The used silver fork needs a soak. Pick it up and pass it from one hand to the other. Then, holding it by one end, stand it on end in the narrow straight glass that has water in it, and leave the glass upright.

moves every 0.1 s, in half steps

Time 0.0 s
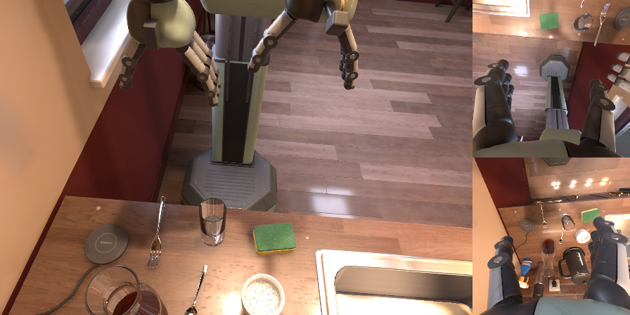C552 R477582351500600500600500495126t500425645i523574647m500574647r477574647e436501416 L529570352500600499400500506126t500576645i523426647m500426647r477426647e576495414

R500498504 L502498504
Ri500503499r500503499
R501498502i500511495r500511495
Ri500517491r500517491 L499500503
Ri500521487r500521487
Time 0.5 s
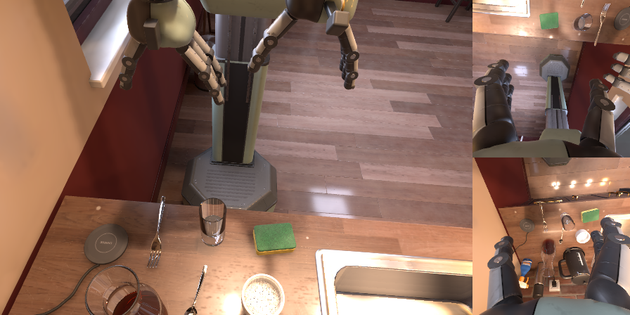C552 R477582351500600500600500495126t500425645i523586641m500574647r477586641e436501416 L529570352500600499400500506126t500576645i523426647m500426647r477426647e576495414

Ri500517489r500517489
Ri500512492r500512492
Ri500508494r500508494
hold
hold
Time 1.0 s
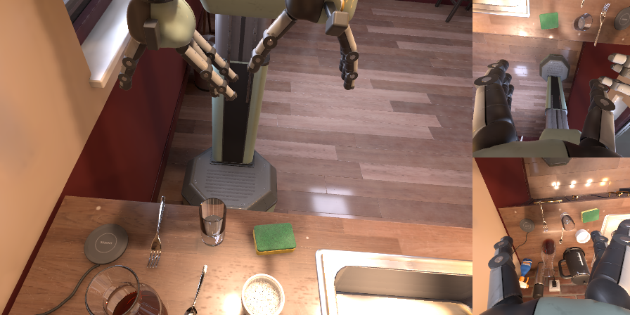C552 R477582351500600500600500495126t500424645i523602630m500574647r477602630e436501416 L529570352500600499400500506126t500576645i523426647m500426647r477426647e576495414

R497516503500498500500t500504500m500496500
R491540504500496500500t500507500m500493500
R486566504500494500500t500510500m500490500
R481584502500494500500t500511500m500490500
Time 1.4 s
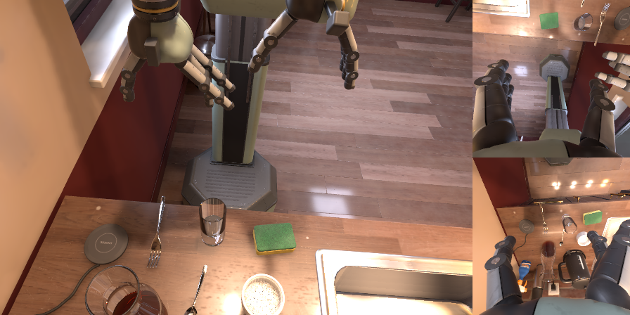C552 R475590351500600500600500498118t500431645i523603629m500566647r477603629e432505414 L529570352500600499400500506126t500576645i523426647m500426647r477426647e576495414

R478596501499494498500t500509500m500490500
R479600498499494498500t500508500m500490500
R479600498501494497500t500506499m500489499
R479600496498496496500t500506499m500489499e470568467
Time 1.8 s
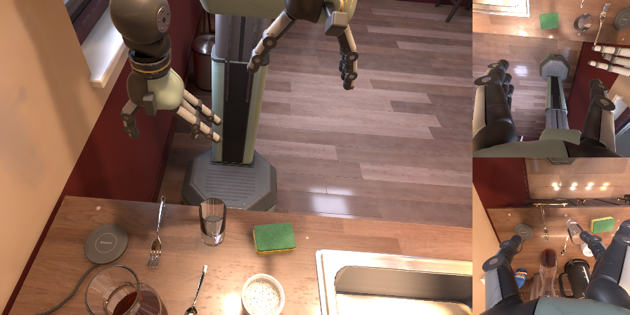C552 R471613350501600501600499503095t500441646i523603629m500554647r477603629e426516407 L529570352500600499400500506126t500576645i523426647m500426647r477426647e576495414

R477600493498498495500t500506499m500489498e464580468
R476602491499500494500t500507500m500489495e467584471
R477600488499500494500t500508500m500489490e479574477
R479600487498500495500t500509500m500489487e485570481
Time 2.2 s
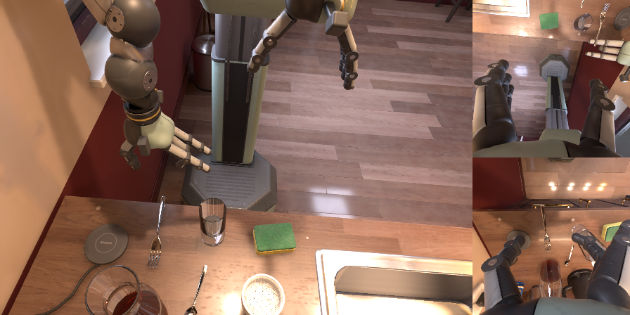C552 R466635348506600501600494503074t500448645i523603629m500539641r477603629e419532402 L529570351500600499400500506126t500576645i523426647m500426647r477426647e576495414

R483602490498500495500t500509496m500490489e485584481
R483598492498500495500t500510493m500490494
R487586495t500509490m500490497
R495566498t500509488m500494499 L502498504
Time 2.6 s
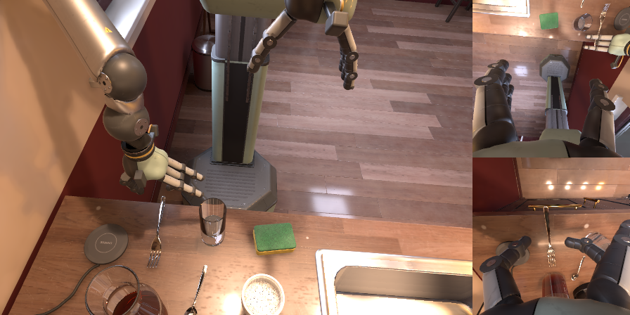C552 R462655345509600500600491503053t500458641i523603629m500528631r477603629e416548398 L529570352500600499400500506126t500576645i523426647m500426647r477426647e576495414

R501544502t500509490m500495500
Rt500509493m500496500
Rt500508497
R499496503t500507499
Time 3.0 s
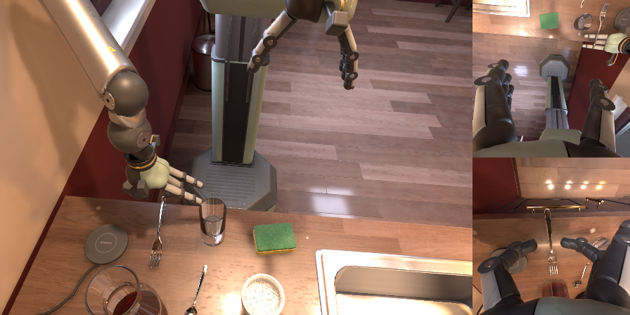C552 R462663345509600500600491503033t500470628i523603629m500521631r477603629e417552398 L529570352500600499400500506126t500576645i523426647m500426647r477426647e576495414

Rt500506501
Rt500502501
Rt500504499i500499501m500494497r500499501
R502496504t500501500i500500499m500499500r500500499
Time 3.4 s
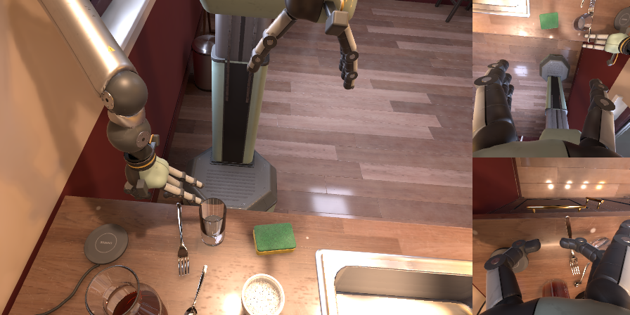C552 R462663345509600500600491503027t500475629i523603629m500519630r477603629e417552398 L529570352500600499400500506126t500576645i523426647m500426647r477426647e576495414

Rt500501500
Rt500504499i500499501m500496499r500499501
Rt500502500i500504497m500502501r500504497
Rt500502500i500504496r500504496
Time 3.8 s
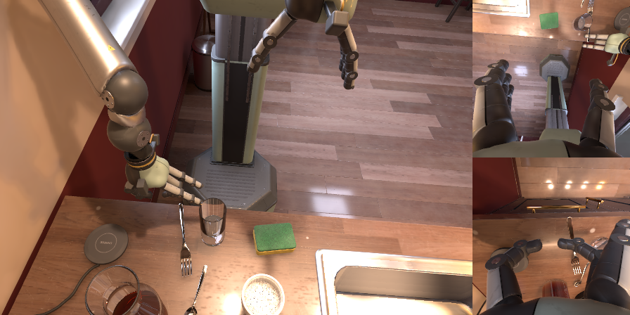C552 R462663345509600500600491503021t500478629i523600632m500517629r477600632e416552398 L529570352500600499400500506126t500576645i523426647m500426647r477426647e576495414

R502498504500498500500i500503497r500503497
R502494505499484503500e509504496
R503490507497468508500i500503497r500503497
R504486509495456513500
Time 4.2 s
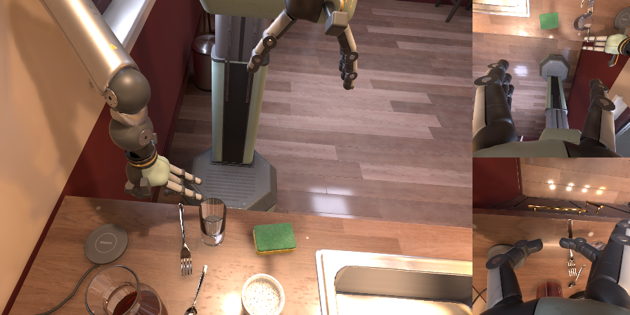C552 R462662346507600500599494516024t500478629i523600631m500520631r477600631e417551397 L529570352500600499400500506126t500576645i523426647m500426647r477426647e576496414

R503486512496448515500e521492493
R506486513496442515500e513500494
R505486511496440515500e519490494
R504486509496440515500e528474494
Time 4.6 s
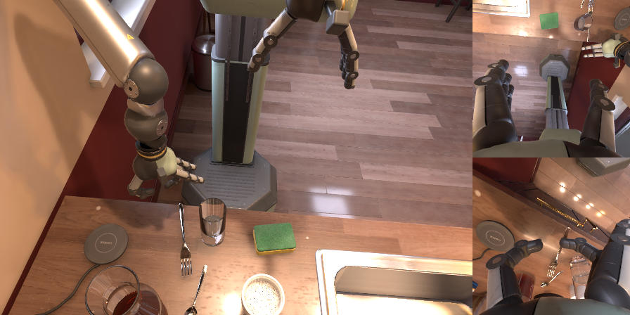C552 R463659348496600496583505556024t500478629i523600631m500520631r477600631e421548396 L529570352500600499400500506126t500576645i523426647m500426647r477426647e576495414

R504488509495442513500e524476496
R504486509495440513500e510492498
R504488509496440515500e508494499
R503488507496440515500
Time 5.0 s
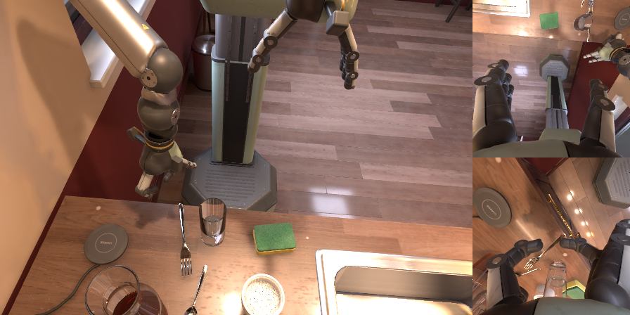C552 R463657349490599490553514583024t500478629i523600631m500520631r477600631e423544396 L529570352500600499400500506126t500576645i523426647m500426647r477426647e576496414

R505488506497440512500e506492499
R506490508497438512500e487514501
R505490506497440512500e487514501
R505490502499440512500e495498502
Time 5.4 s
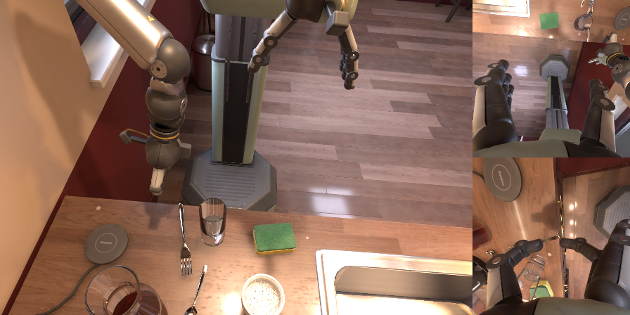C552 R464655350486597480502520598024t500478629i523600631m500520631r477600631e421544397 L529570352500600499400500506126t500576645i523426647m500426647r477426647e576495414

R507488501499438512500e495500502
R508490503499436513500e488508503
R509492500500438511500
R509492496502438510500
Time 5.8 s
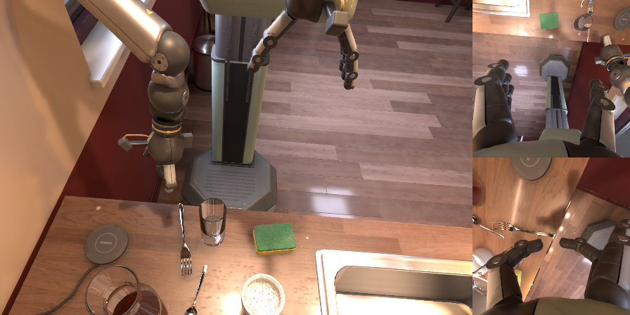C552 R466653349489596474455519587024t500478629i523600631m500520631r477600631e419543398 L529570352500600499400500506126t500576645i523426647m500426647r477426647e576496414

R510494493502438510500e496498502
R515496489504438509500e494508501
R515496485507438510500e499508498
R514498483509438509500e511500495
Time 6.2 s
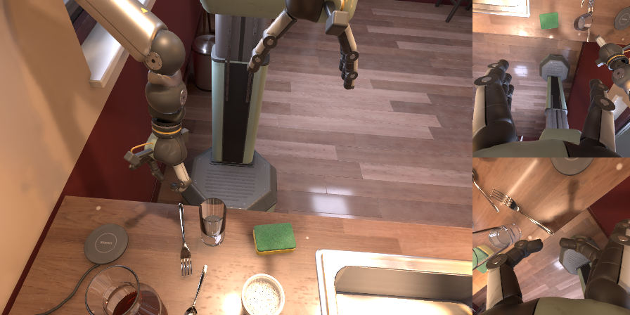C552 R468652347494596472422513562024t500478629i523600631m500520631r477600631e418543398 L529570352500600499400500506126t500576645i523426647m500426647r477426647e576495414

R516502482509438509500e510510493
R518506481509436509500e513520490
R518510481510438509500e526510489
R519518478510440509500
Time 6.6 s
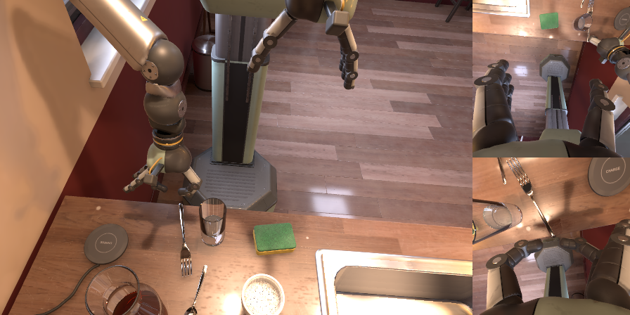C552 R472653342499598478401502513024t500478629i523600631m500520631r477600631e422545397 L529570352500600499400500506126t500576645i523426647m500426647r477426647e576495414

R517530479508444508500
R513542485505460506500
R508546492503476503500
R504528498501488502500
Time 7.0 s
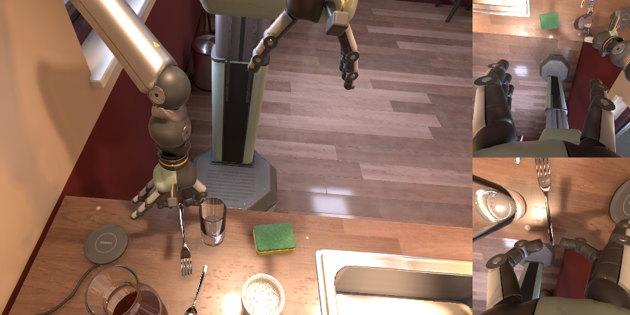C552 R475662338501599484402498481024t500478629i523600631m500520631r477600631e429549394 L529570351500600499400500506126t500576645i523426647m500426647r477426647e576496414

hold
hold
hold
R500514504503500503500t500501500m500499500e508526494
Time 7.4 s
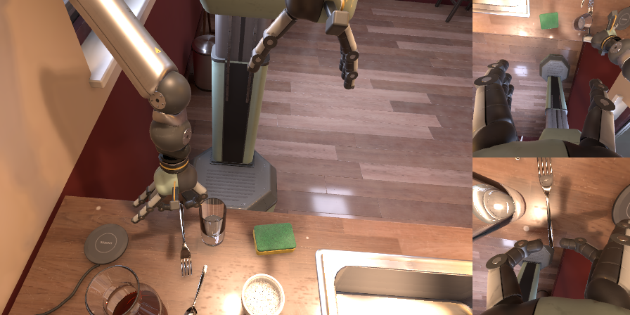C552 R475664338501599483402497480024t500478629i523600631m500520631r477600631e430550393 L529570352500600499400500506126t500576645i523426647m500426647r477426647e576496414

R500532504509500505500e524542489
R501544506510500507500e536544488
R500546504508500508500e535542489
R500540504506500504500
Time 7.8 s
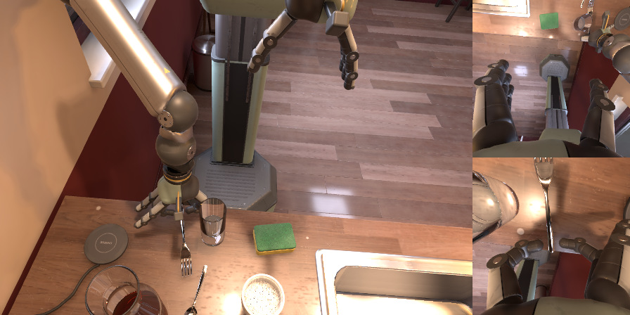C552 R475672339496599490402494479022t500479629i523600631m500519631r477600631e435558391 L529570351500600499400500506126t500576645i523426647m500426647r477426647e576495414

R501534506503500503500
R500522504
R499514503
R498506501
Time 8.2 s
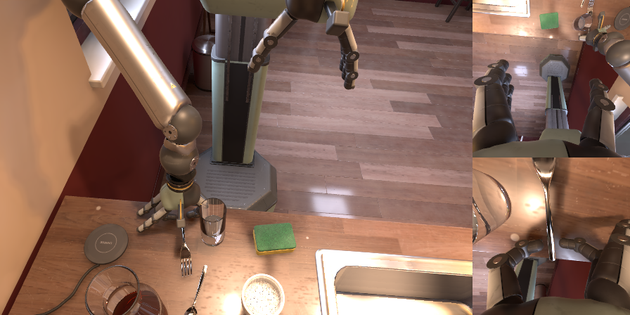C552 R475678339495600492402493479022t500479628i523600631m500519631r477600631e438562391 L529570352500600499400500506126t500576645i523426647m500426647r477426647e576495414

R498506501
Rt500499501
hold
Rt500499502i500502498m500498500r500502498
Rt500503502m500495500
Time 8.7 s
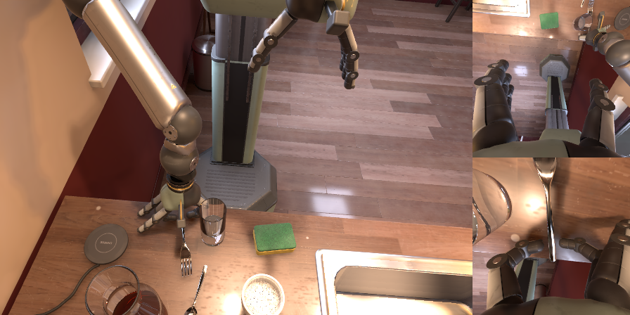C552 R475678339495600492402494479021t500480627i523600631m500519631r477600631e438563391 L529570352500600499400500506126t500576645i523426647m500426647r477426647e576495414

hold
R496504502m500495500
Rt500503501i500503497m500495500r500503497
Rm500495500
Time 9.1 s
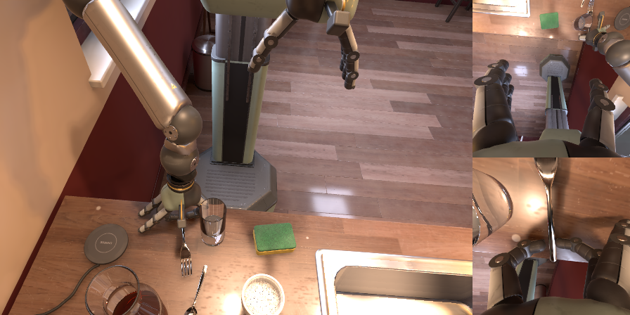C552 R476678339496600492402494479012t500483628i523599632m500513631r477599632e438563391 L529570352500600499400500506126t500576645i523426647m500426647r477426647e576495414

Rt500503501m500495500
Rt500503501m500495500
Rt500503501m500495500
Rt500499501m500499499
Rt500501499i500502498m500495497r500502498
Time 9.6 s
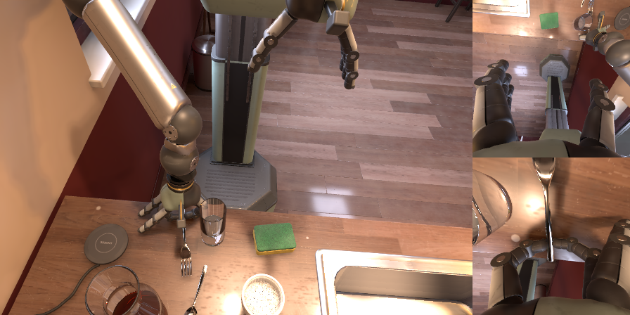C552 R475678339495600491402494479006t500485628i523599632m500509631r477599632e438563391 L529570352500600499400500506126t500576645i523426647m500426647r477426647e576495414

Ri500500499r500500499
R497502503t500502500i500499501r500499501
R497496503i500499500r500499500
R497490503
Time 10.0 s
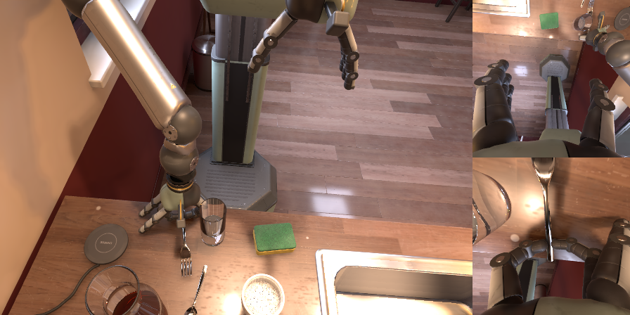C552 R475678339495600492402493479004t500485628i523596635m500507630r477596635e438563391 L529570351500600499400500506126t500576645i523426647m500426647r477426647e576495414

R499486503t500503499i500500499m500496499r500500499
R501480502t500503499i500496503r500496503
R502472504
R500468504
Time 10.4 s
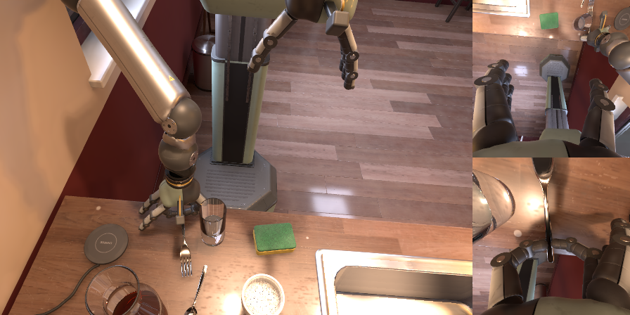C552 R475674339495600491402493479004t500486628i523593637m500507631r477593637e437560391 L529570352500600499400500506126t500576645i523426647m500426647r477426647e576495414

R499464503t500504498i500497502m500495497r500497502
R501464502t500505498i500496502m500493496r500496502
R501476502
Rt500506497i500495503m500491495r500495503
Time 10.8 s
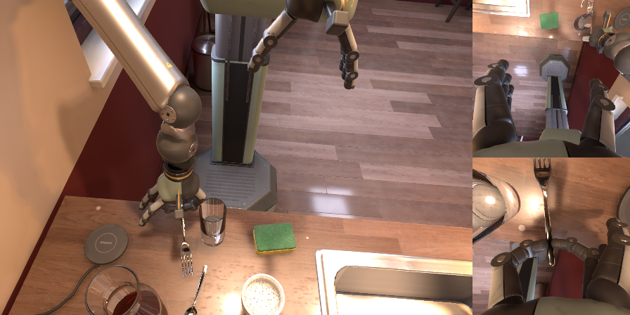C552 R475668339495599491402493479004t500486629i523589639m500508631r477589639e435555391 L529570352500600499400500506126t500576645i523426647m500426647r477426647e576495414

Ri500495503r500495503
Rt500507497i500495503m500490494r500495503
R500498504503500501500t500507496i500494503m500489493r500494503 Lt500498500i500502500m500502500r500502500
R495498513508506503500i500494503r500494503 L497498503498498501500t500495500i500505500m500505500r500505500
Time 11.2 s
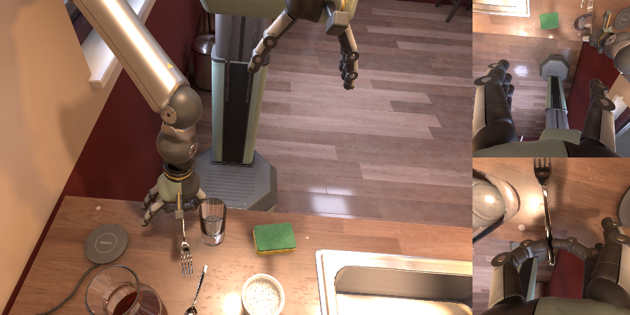C552 R475668340494600493402493480004t500486629i523582643m500508631r477582643e436555391 L529570352500600499400500505126t500575645i523427647m500427647r477427647e576495414

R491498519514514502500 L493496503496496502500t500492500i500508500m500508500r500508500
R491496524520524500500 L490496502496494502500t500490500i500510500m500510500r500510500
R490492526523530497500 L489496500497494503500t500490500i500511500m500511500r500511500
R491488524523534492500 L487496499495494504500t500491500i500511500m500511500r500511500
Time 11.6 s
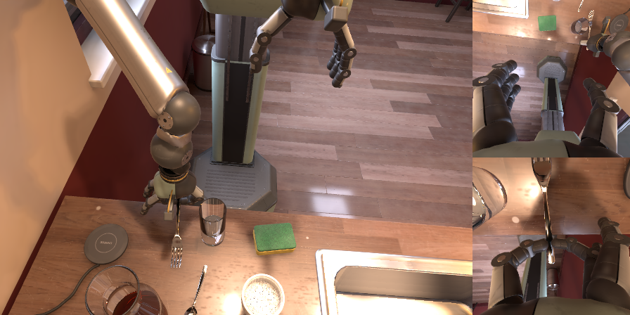C552 R473667345496599509400496498004t500486629i523579644m500508631r477579644e437557391 L527569351498600497400498501106t500563645i523440647m500440647r477440647e577496414

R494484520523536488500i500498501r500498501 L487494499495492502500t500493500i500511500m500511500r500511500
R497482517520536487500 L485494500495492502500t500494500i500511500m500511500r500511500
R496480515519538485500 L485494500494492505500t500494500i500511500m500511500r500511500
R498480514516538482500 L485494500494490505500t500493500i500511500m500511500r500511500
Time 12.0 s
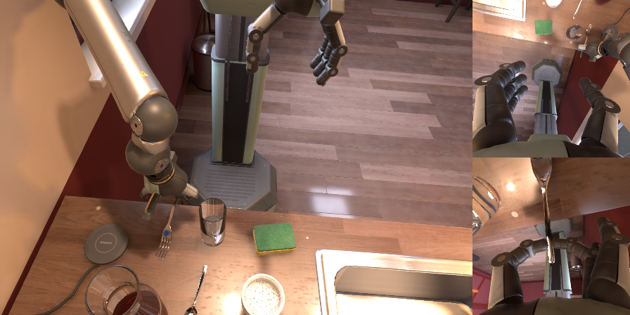C552 R472663348512597523404505526004t500486629i523578645m500508631r477578645e434560392 L523568350495600492400495495086t500557646i523453647m500453647r477453647e578496414

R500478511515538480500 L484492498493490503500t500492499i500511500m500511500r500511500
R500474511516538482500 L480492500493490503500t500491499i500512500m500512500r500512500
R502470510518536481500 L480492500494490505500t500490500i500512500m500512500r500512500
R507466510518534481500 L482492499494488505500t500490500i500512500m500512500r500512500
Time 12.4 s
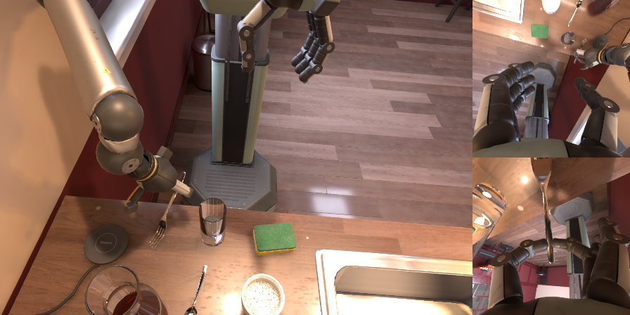C552 R473657349532590529416513553004t500486629i523578645m500508631r477578645e425562394 L519567349493599487401491487063t500547645i523466647m500466647r477466647e578496413

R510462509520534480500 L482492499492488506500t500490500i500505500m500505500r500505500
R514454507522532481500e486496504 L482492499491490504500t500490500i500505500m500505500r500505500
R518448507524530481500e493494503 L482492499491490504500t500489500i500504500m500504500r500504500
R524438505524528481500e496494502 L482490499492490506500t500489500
